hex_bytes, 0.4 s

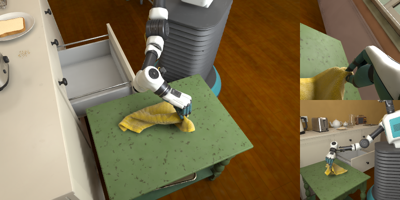R 144 745 485, 24 92 -32, 91 -33 -25, 0, tips 7 35 124, 17 48 124, 6 45 63, -10 43 56, -22 42 51. Camera 1383, 0 80 60, 100 0 0

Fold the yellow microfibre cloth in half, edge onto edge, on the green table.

80280481D80E7FB80FFFF800800800800800800800800800800800800800800800
